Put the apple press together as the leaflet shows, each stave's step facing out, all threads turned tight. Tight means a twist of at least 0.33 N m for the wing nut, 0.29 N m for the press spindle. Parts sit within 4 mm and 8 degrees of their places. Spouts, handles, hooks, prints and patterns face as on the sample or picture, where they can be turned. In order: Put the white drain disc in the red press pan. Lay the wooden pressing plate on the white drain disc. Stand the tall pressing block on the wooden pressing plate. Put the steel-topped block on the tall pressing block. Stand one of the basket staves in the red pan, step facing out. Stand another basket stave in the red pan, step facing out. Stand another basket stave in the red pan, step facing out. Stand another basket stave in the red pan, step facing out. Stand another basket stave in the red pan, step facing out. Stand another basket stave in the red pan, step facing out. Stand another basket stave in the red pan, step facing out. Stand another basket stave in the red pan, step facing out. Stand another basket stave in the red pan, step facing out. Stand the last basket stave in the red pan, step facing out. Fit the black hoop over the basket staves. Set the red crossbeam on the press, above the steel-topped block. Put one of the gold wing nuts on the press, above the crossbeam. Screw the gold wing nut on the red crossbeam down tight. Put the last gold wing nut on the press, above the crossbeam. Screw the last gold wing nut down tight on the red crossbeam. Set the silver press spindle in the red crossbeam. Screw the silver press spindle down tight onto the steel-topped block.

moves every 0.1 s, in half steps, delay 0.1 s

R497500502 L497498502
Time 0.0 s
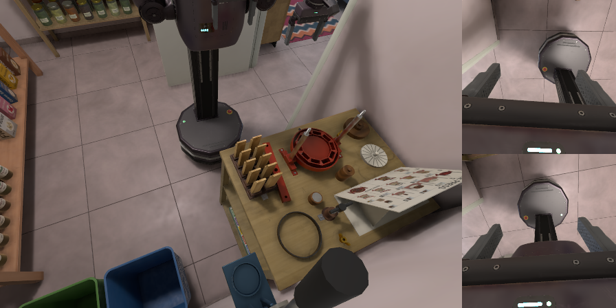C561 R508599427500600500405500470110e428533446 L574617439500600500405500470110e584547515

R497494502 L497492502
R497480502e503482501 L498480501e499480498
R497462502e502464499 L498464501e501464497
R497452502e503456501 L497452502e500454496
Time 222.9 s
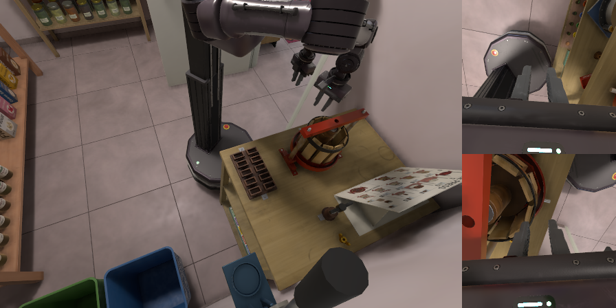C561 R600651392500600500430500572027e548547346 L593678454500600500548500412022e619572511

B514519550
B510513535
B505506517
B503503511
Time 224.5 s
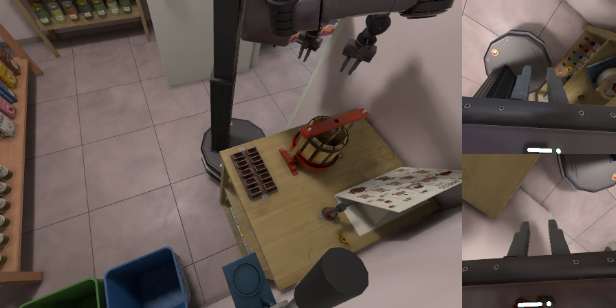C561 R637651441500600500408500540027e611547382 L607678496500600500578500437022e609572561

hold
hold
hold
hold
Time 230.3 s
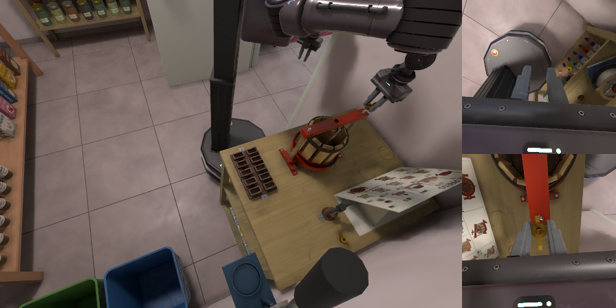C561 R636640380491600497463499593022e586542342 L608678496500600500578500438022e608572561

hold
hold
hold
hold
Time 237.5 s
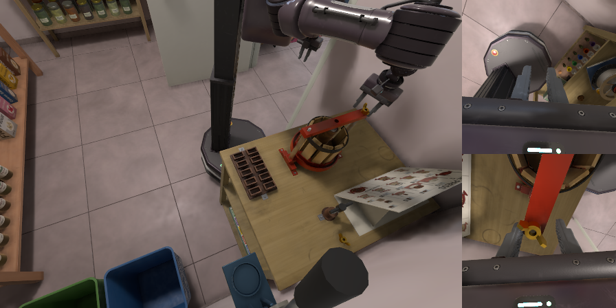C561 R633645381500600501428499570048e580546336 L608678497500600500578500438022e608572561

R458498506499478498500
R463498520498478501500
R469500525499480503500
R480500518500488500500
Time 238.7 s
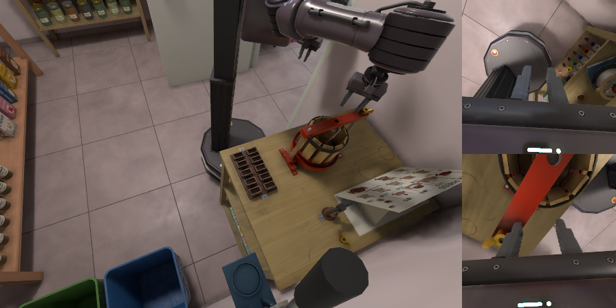C561 R623645385499600500411500546048e578546335 L608678496500600500578500438022e608572561

R526498521500478500500
R532500505500478500500
R535500492499478498500
R532498479499478498500
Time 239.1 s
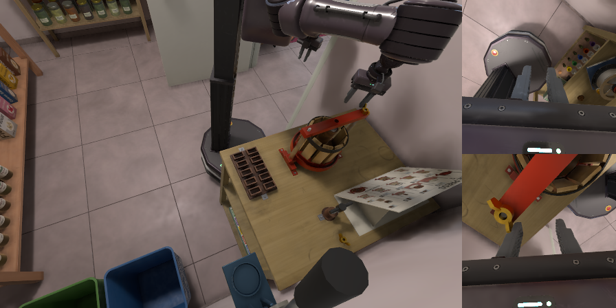C561 R629645390499600500405499531048e584545339 L608678497500600500578500438022e608572561

R521498467502478499500
R511498457502478499500
R500500452500478500500e481512481
R495500451499478498500e477514479
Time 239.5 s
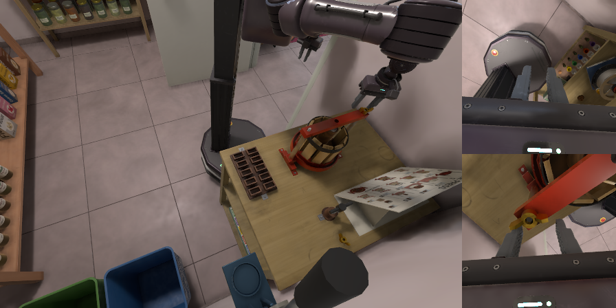C561 R634645385500600501401500516047e583545339 L608678497500600500578500438022e608572561

R483500456499478498500
R477500468498480501500
R497498495
R523498521500496500500
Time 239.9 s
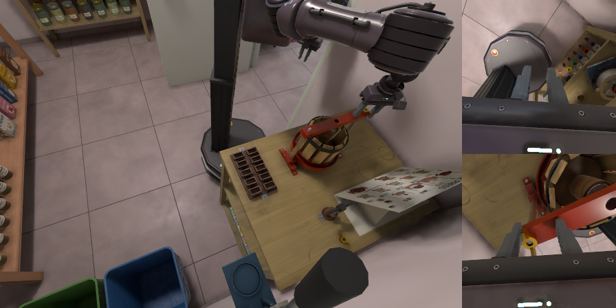C561 R632645374500600500400500497048e577547334 L608678496500600500578500438022e608572561

R525500534
R510500534500500500460
R499500520500502500460
R496500505500502500460
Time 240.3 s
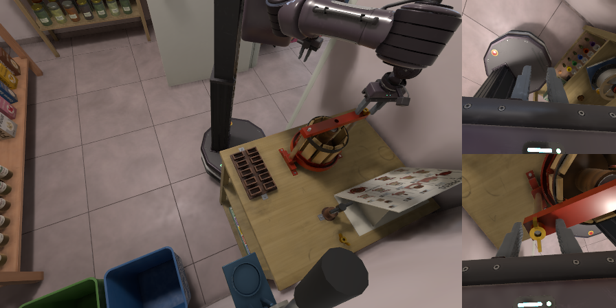C561 R636645380499600500400499495048e582546338 L608678497500600500578500438022e608572561

hold
hold
R498498501500500500465
hold
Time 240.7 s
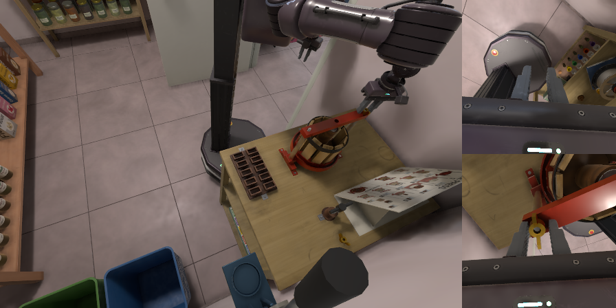C561 R636646381500600500400500496022e583546338 L608678497500600500578500438022e608572561

hold
hold
hold
hold
R493498500500540500500
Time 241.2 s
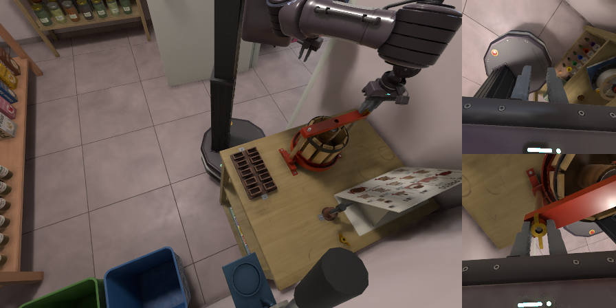C561 R636646381500600500400500496022e583546338 L608678496500600500578500438022e608572561

R493500500499582498500
R493500500499598498500
R493500500500600500500e504512500
R493500500500600500500
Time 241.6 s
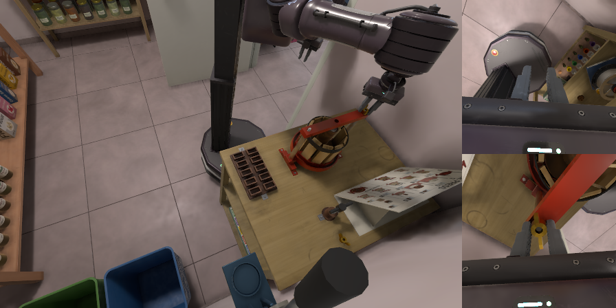C561 R636646381500600500414500552022e582549337 L608678497500600500578500438022e608572562

R493500500500600500500
R493500500500600500500
R493500500502600499500e502510499
R491500501502600499500
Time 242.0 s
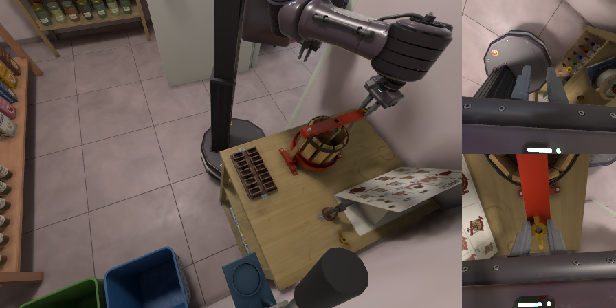C561 R636646381500600500473500596022e583552336 L608678497500600500578500438022e608572562

R491500501500600500500
R491500501501600502500e506496506
R491500501501600502500e507494507
R492500503501600502500e503502501
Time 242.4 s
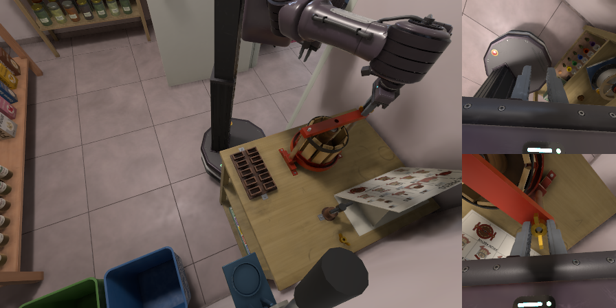C561 R636646380501600499546500589022e582552336 L608678496500600500578500438022e608572561

R492500503503600501500e503506501
R492500503503600501500e505498504
R492500503503600501500e504500502
R492500503502600499500e503508501
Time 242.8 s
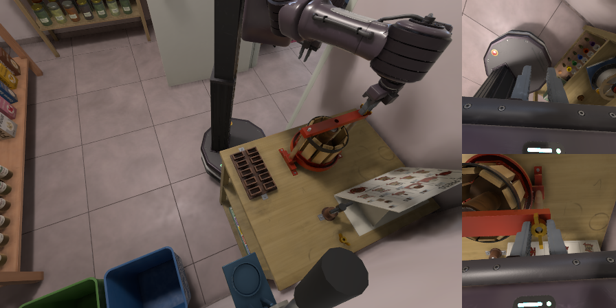C561 R636646380500600499594500533022e582552336 L608678496500600500578500438022e608572561

R492500503502600499500e503510501
R492500503502600499500e501496502
R494500502502600499500e501496502
R494500502502600499500
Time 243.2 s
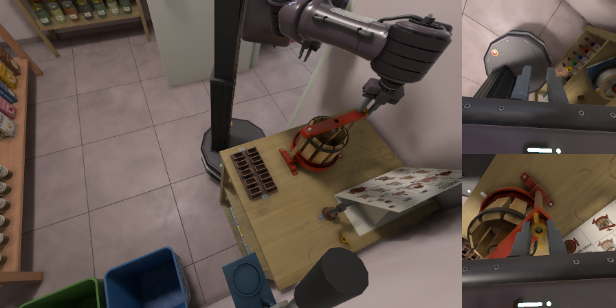C561 R636646380500600499592500460022e583552336 L608678496500600500578500438022e608572561

R494500502502600499500e504504502
R494500502502600499500e502494503
R494500502502600499500
R494500502502600499500
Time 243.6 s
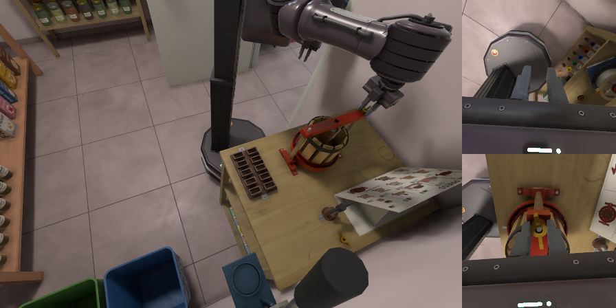C561 R636646380500600500539499408022e582552336 L608678497500600500578500438022e608572562

R494500502502600499500e502510499
R494500502502600499500
R494500502503592501500
R494500502501558502500
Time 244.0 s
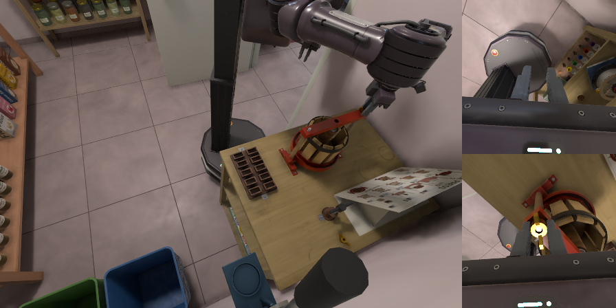C561 R636646381501600499466500406022e582554335 L608678497500600500578500438022e608572562

R494498502501522502500
hold
hold
R494498502500500500538
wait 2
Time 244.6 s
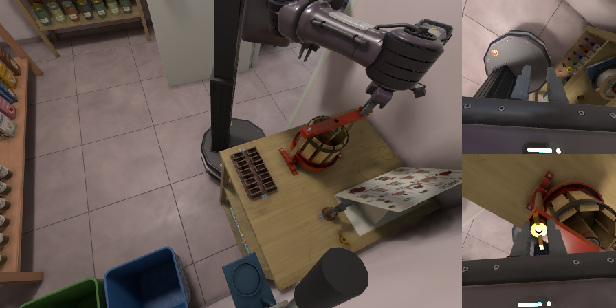C561 R636646381501600499451500413022e582556335 L608678497500600500578500438022e608572562

hold
hold
hold
R499500498
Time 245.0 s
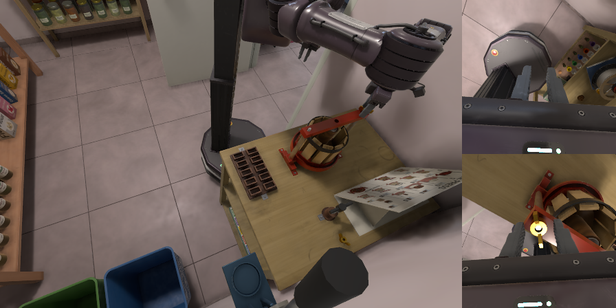C561 R636646381500600499451500413049e582556335 L608678497500600500578500438022e608572562

hold
R497500499501492502500
R497498502501456502500e506490506
R497498502502416499500
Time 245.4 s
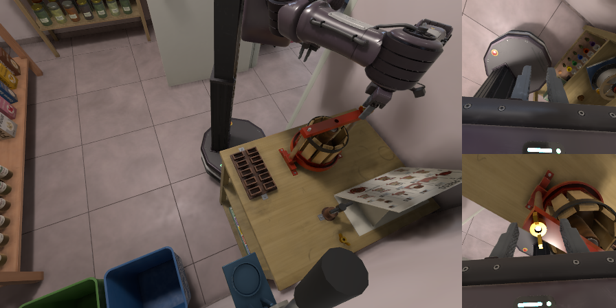C561 R636646381500600500453500412060e582556335 L608678497500600500578500438022e608572561

R498498501502396499500
R497500499500394500500e505486508
R497498499500394500500
R498498501499394498500
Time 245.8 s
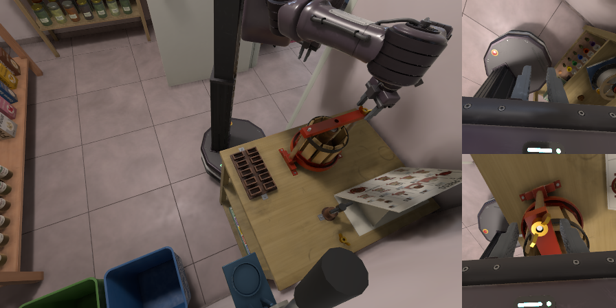C561 R636646381500600501522501402060e582553336 L608678497500600500578500438022e608572561

R498498501499392498500e505482508
R497498499500392500500
R497498499500394500500
R497500499499394498500
